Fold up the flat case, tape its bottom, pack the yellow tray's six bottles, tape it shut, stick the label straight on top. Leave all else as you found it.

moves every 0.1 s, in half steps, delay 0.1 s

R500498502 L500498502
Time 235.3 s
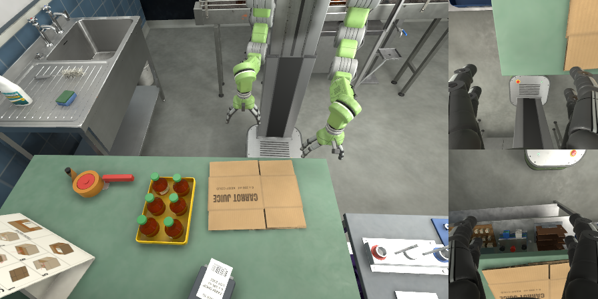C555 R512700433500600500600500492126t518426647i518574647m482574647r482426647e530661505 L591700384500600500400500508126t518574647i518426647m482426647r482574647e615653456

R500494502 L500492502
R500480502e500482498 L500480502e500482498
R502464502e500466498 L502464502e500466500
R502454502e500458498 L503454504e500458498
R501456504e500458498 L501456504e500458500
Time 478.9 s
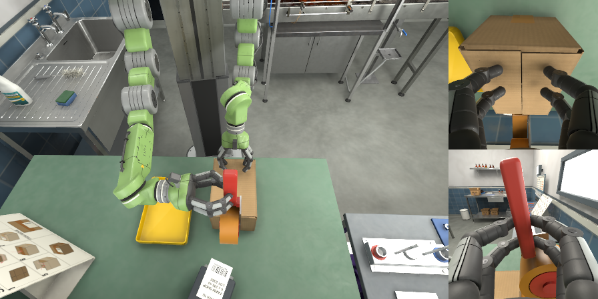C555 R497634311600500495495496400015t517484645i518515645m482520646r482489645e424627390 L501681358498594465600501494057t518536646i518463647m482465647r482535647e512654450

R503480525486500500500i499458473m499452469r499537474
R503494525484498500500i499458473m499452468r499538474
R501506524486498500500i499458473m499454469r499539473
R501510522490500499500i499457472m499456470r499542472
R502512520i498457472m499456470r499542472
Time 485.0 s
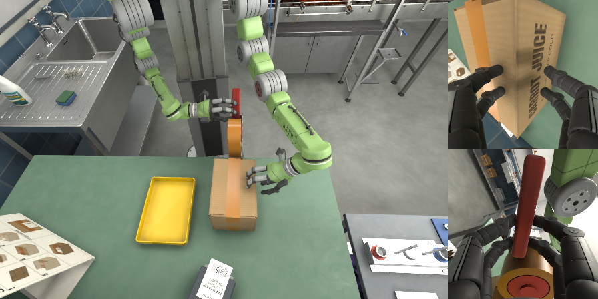C555 R502668414600500497499404471015t521486645i518517646m482511644r482479647e402656481 L521689343437578502578563497057t518537647i518464647m482464647r482536647e534636413

R499490476512502499500i498456471m498464474r498549468 Li500512499
R500470470520502500500i499456471m499464474r499549468
R498462466524500501500i499456472m499464475r499549469
R498458462526500499500i499456472m499464475r499549469 Li500513499
R499458458528502499500i499456472m499464475r499548469
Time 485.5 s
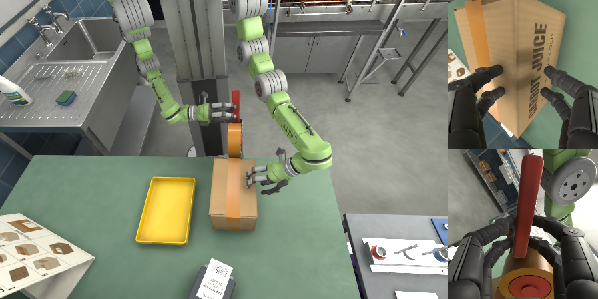C555 R501664407600500497498413452015t520486645i518517646m482511644r482480647e406656478 L521689343437578502577563496057t518537647i518464647m482464647r482536647e534636413

R499458454530502500500i499456472m499464475r499548469
R498460451528500499500i499456471m499463474r499548468
R497468457522500499500i499456471m499463474r499548468
R500478468514502500500
R500488482506502499500 Li500513498
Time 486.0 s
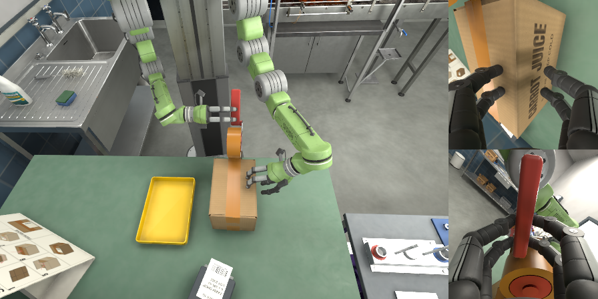C555 R501654396600500497498429429015t520486645i518517646m482511645r482480646e411656470 L521689343437577502577563496057t518537647i518463647m482464647r482536647e534636413

hold
hold
Ri499456472m499464475r499548468 Li500514498
L500500500500500500500
hold
hold
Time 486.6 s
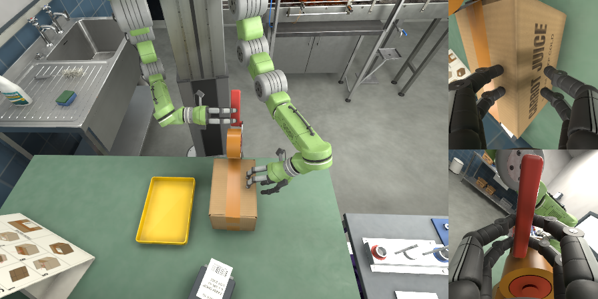C555 R501654395600500496497432427015t520486645i518517646m482511645r482480646e411656469 L521689342436577502577564496053t518537647i518468646m482468646r482536647e534636413

Li500508499m500505499
Lm500504500
L500500502500500500500i500507499m500503500
Li500506499m500502500
Li500504500m500500499
Li500502500m500498500
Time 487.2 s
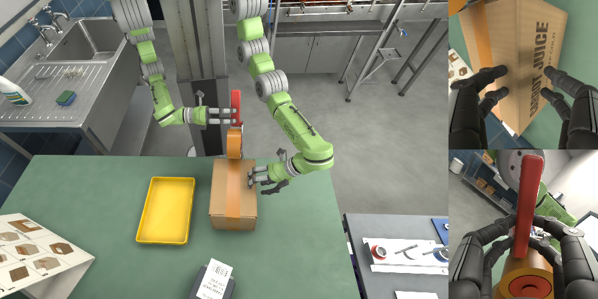C555 R501653395600500496497432427015t520486645i518517646m482511645r482480646e411656469 L521688342435576502576565496051t518537647i518470646m482470646r482536647e534636413

Li500501500m500497500
L498498502500500500500i500500499m500495501
Li500499500
Li500498500
Rt498530483m500464476r500549467 Li500495501m500498500
Lt500499500m500499500
R500494502498500500500 Lt500502500i500494501m500497500r500503500
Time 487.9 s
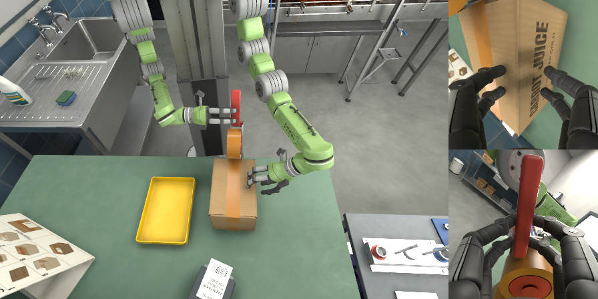C555 R501653395600500496497432427015t520486645i518517646m482511645r482480646e411656469 L521688342435576502576565496054t518536647i518466647m482464647r482536647e534636413

R500486504504500500500 Li500496500
R499472508512502499500 Lr500502500
R499460512522502499500t498530482r500549466
R497444506525500497500 L500498504
R497428492520500498500
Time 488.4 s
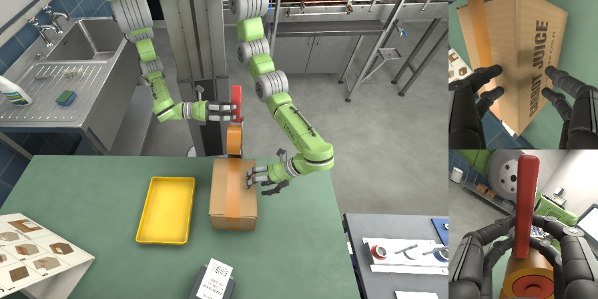C555 R501645395600500495496446416015t519486646i518516646m482513645r482482646e411654470 L521688342435576502576565496060t518538647i518462647m482462647r482538647e534636413

R497418475516500498500 L500504504500500498500
R498412468514500498500 L497514506501500494500t500499500i500501500m500501500r500499500
R494424451510500499500 L501510508501500492500t500493500i500506500m500506500r500494500
R488442434 L509494511t500488500i500501500m500501500r500488500
R481464417496500500500 L520478516t500488500i500501500m500501500r500488500
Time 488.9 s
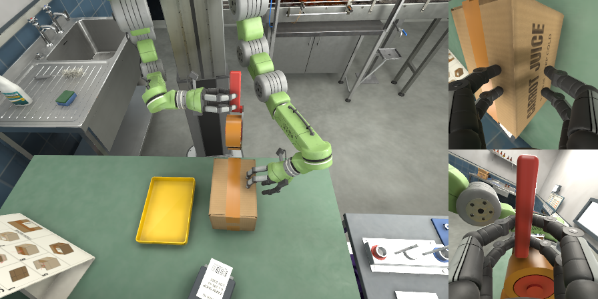C555 R500626384600500496496457410015t519486646i518517646m482513645r482482646e416651456 L522689343438579502579562496054t518532647i518462647m482463647r482533647e534637414

R477482403490500499500 L532460520t500489500i500499500m500499500r500488500
R471494400485502504500 L547450516496492496500t500495499i500510499m500510499r500494499
R464502409480504512500 L556454507493480493500t500493497i500517497m500517497r500490496
R450518428475508523500 L573456492486462486500t500498500i500505500m500505500r500498500
R434534448468512536500 L593456481476442479500i500504501m500504501
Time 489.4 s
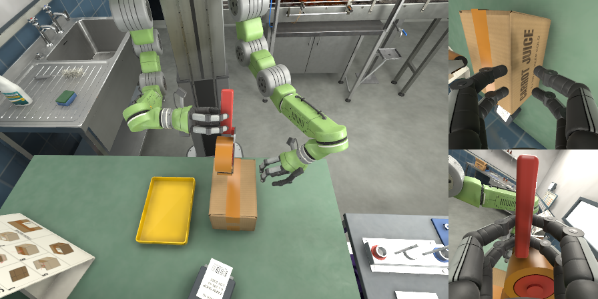C555 R491626358599508494499445417015t519486646i518517646m482513645r482482646e419648434 L537678344444582488582557506030t518520645i518474645m482474645r482519645e537635421

R420546464468514547500 L603448480469434476500i500502501m500503501r500502502
R409552471474516549500 L606438486465434476500m500504500
R405558471483518546500 L593438495468444478500i500505500m500505500
R403562469489518545500 L571448498474458483500t500499500i500501500m500502500r500498500
R401564470495518542500 L540468499483476490500t500493498i500509498m500510498r500489497
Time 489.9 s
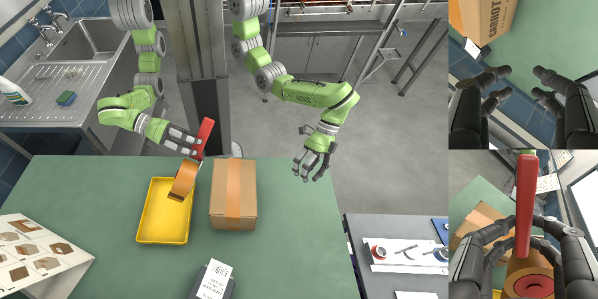C555 R467642348586545476515433428015t519486646i518517646m482513645r482482646e416646433 L563664339479580443581547536028t518521647i518476646m482477647r482521647e536642434

R398562474497518540500 L516488500t500500499i500502500m500502500r500501500
R397562484502518538500i501456472m501461474r501547465 Lt500502500r500502500
R396558494506518537500 Lt500504501
R393556500510518535500
R391554503510518533500
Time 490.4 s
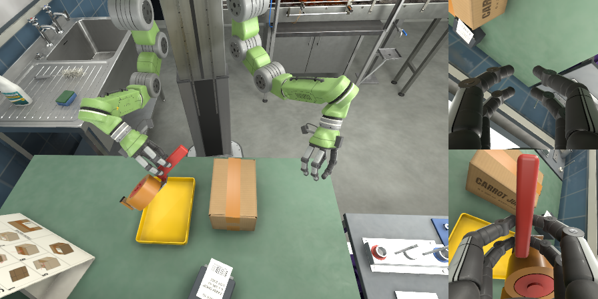C555 R439659343561571467524443421015t519486645i518517646m482514646r482483646e412646433 L565663339482578440580547538026t518521647i518479646m482480646r482520646e536643435

R391554505512520532500
R392554510514520532500
R395552518517518530500
R396550528519518528500
R395546538521520529500
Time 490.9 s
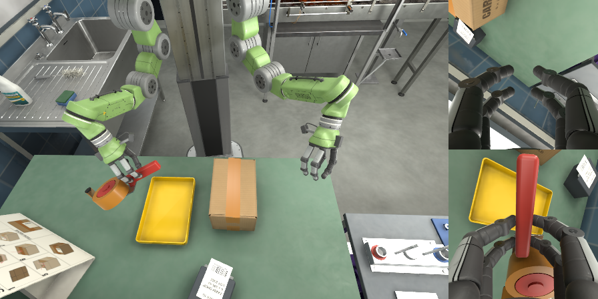C555 R409674346535589471522462410015t519486645i518517646m482514646r482483646e409646433 L565663339482578440580547538026t518521647i518479646m482479646r482520646e536643435

R396542548523520527500
R397542554523520525500i501456472m501460473r501547466
R399542555523520525500
R399542555525518525500
R401542553525518525500t499529483i501456472m501459472r501546466
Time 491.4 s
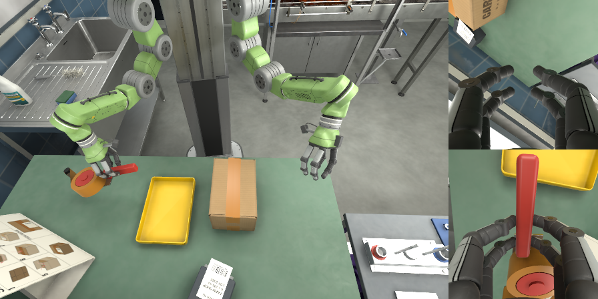C555 R380686359512599488510487401015t519486645i518517646m482515646r482484646e405646433 L565662339482578440580547538026t518521647i518479646m482479646r482520646e536643435

R418554543520516520500
R446568530514512516500
R474582519
R493590509
R502578504499500506500
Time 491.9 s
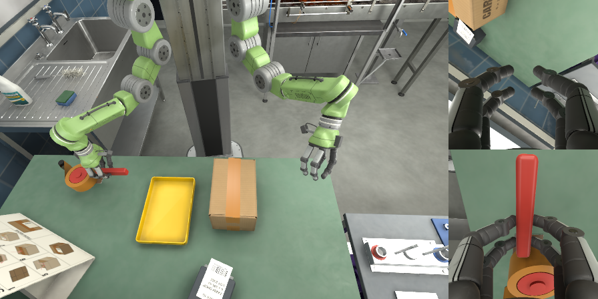C555 R366706366502600499502499400015t519486645i518517646m482515646r482484646e404652433 L565662339482578440580547538026t518521647i518479646m482479646r482520646e536643435

R502554502
R504532502i501456472m501458471r501545466e504522500 Le500498498
R504518504
R502508504i501455471m501458471r501545466
R502504502t499528485i501457473m501460473r501544469
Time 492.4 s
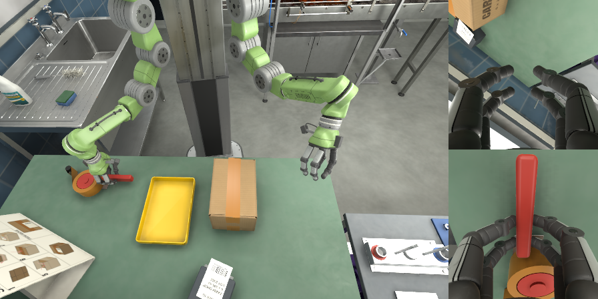C555 R367716366500600499502499400015t519486645i518517646m482515646r482484646e404657434 L565662339482578440580547538026t518521647i518479646m482479646r482520646e536643435

R502504502502500500500t500514494i501477490m501478490r501524488
Rt500499500i500499500m500500501r500501500
Ri500501500m500501500r500499500
Rt500499500i500501500m500502500
Rt500499500i500502500m500502500r500500499
